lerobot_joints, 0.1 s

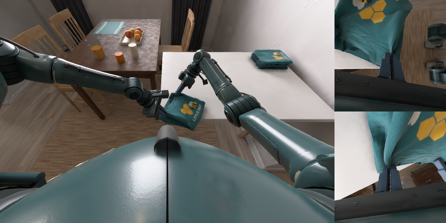R joints 57 3 -29 44 58 -99 -62, 563 -57 824, -22 48 -85, -96 4 27, 4. L joints 94 30 -121 107 85 -31 -30, 422 15 826, 10 -49 -87, -94 23 -24, 4. Torso joints 371. Base. Head 0 54. Camera 102 0 1288, 58 0 -81, 0 -100 0
{"right_j1.pos": 56.5, "right_j2.pos": 3.3, "right_j3.pos": -28.9, "right_j4.pos": 43.9, "right_j5.pos": 57.9, "right_j6.pos": -98.5, "right_j7.pos": -62.4, "right_grip.pos": 4, "left_j1.pos": 94.0, "left_j2.pos": 29.8, "left_j3.pos": -121.5, "left_j4.pos": 107.2, "left_j5.pos": 84.9, "left_j6.pos": -30.9, "left_j7.pos": -29.8, "left_grip.pos": 4, "t1.pos": 370.5, "forward.pos": 0.0, "left.pos": 0.0, "turn_left.pos": 0.0, "pan.pos": 0.0, "tilt.pos": 54.3}

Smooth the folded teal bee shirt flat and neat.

{"right_j1.pos": 57.4, "right_j2.pos": 3.4, "right_j3.pos": -28.6, "right_j4.pos": 45.1, "right_j5.pos": 58.1, "right_j6.pos": -100.1, "right_j7.pos": -61.0, "right_grip.pos": 4, "left_j1.pos": 95.4, "left_j2.pos": 30.7, "left_j3.pos": -120.5, "left_j4.pos": 108.2, "left_j5.pos": 86.8, "left_j6.pos": -32.3, "left_j7.pos": -30.7, "left_grip.pos": 4, "t1.pos": 370.5, "forward.pos": 0.0, "left.pos": 0.0, "turn_left.pos": 0.0, "pan.pos": 0.0, "tilt.pos": 54.3}
